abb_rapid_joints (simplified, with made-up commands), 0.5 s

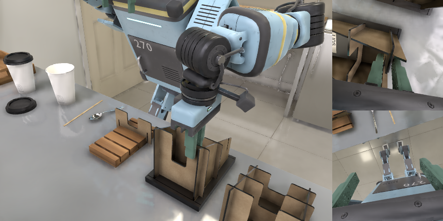R joints 146 7 -69 99 -54 106 -77, 298 24 331, 0 0 -100, 0 -100 0, 110. L joints -27 117 52 87 106 -89 -68, 507 473 139, 0 1 -100, 100 8 0, 16. Torso joints 422. Base. Camera 879 696 497, -66 -53 -53, -64 77 3
T_ROB_R: MoveAbsJ [146.0,6.9,-69.2,98.9,-54.2,106.1,-77.0], v10, fine, tool0;
T_ROB_R: g_MoveTo 110.0;
T_ROB_L: MoveAbsJ [-26.8,117.0,52.2,86.5,106.1,-88.5,-67.7], v10, fine, tool0;
T_ROB_L: g_MoveTo 16.2;
Set_torso [422.3];
Set_base [0.0,0.0,0.0];

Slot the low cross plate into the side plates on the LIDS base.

T_ROB_R: MoveAbsJ [146.1,7.0,-69.2,98.9,-54.2,106.2,-77.0], v10, fine, tool0;
T_ROB_L: MoveAbsJ [-22.7,118.8,55.9,92.4,108.8,-93.6,-59.5], v150, fine, tool0;
Set_base [0.0,0.1,0.0];
